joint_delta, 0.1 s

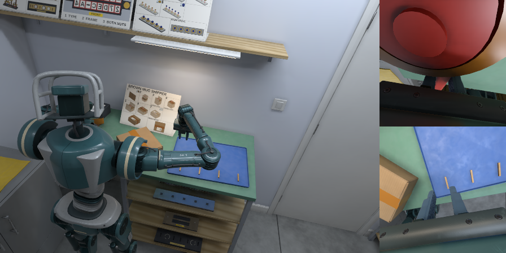R joints 82 75 -70 113 86 -93 37, 432 -357 233, 19 0 -98, 0 -100 0, 30. L joints 74 33 -94 48 95 -101 13, 486 330 31, -50 1 -87, -3 -100 1, 22. Torso joints 507. Base. Camera -639 -510 1104, 80 9 -59, 18 -98 10

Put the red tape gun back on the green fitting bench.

R500501500501500501500500 L490497502496494515498478 B500500500
